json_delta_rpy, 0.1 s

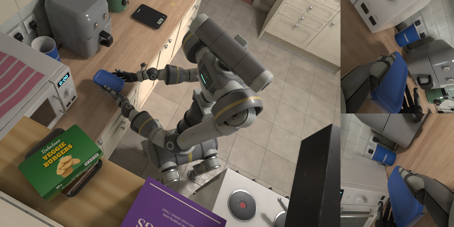R 416 -299 1024, 91 41 8, 39 -78 -48, 26, tips 47 87 62, 23 122 79, 3 129 85, -15 123 80, -34 104 70. L 424 -291 1020, -40 -92 6, -80 38 47, 27, tips 46 -88 62, 22 -123 76, 3 -131 83, -16 -124 79, -35 -104 70. Camera 602 485 2188, -30 -39 -87, -93 33 18

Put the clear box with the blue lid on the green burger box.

{"right": {"position": {"x": -1.6, "y": 1.5, "z": 5.8}, "grip": 0.29, "index": {"index_x": -0.1, "index_y": 1.2, "index_z": -1.3}, "ring": {"ring_x": 0.7, "ring_y": -0.8, "ring_z": 1.2}}, "left": {"position": {"x": -1.6, "y": 1.9, "z": 5.5}, "grip": 0.28, "index": {"index_x": 0.0, "index_y": 0.8, "index_z": 1.6}, "middle": {"middle_x": 0.2, "middle_y": 1.1, "middle_z": 1.0}, "ring": {"ring_x": 0.3, "ring_y": 0.9, "ring_z": 0.9}, "little": {"little_x": 1.1, "little_y": 0.8, "little_z": -0.2}}}
